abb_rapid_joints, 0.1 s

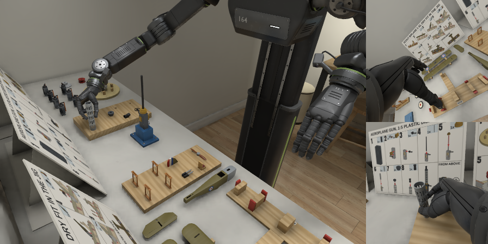R joints 23 44 -31 56 118 -34 -20, 570 -341 879, 16 73 -67, 98 -22 0, 11, tips 13 22 105, 12 55 105, 6 36 62, -8 33 55, -17 33 50. L joints -26 72 19 138 49 -69 43, 395 327 1076, 0 0 -100, -100 0 0, 81, tips 13 10 103, 18 -89 104, 3 -90 105, -11 -90 102, -24 -88 86. Torso joints 858. Base. Camera 884 454 1384, -59 -60 -54, -73 68 4
T_ROB_R: MoveAbsJ [22.6,43.6,-30.8,56.0,117.7,-34.4,-20.2], vmax, fine, tool0;
T_ROB_R: g_MoveTo 11.4;
T_ROB_R: Set_thumb [12.7,21.8,104.7];
T_ROB_R: Set_index [12.5,55.3,105.3];
T_ROB_R: Set_middle [5.7,36.3,62.1];
T_ROB_R: Set_ring [-8.0,33.4,55.4];
T_ROB_R: Set_little [-17.5,33.0,50.3];
T_ROB_L: MoveAbsJ [-26.4,71.6,19.5,138.1,48.6,-68.6,43.1], vmax, fine, tool0;
T_ROB_L: g_MoveTo 80.6;
T_ROB_L: Set_thumb [12.6,10.3,103.3];
T_ROB_L: Set_index [17.8,-89.0,104.3];
T_ROB_L: Set_middle [3.3,-89.5,105.3];
T_ROB_L: Set_ring [-10.6,-90.1,102.1];
T_ROB_L: Set_little [-23.6,-87.9,85.7];
Set_torso [858.0];
Set_base [0.0,0.0,0.0];

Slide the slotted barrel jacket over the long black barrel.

T_ROB_R: g_MoveTo 7.8;
T_ROB_R: Set_thumb [12.7,23.1,104.8];
T_ROB_R: Set_index [12.5,53.8,105.4];
T_ROB_R: Set_middle [5.7,36.3,62.2];
T_ROB_R: Set_ring [-8.1,33.4,55.3];
T_ROB_R: Set_little [-17.7,33.5,49.6];
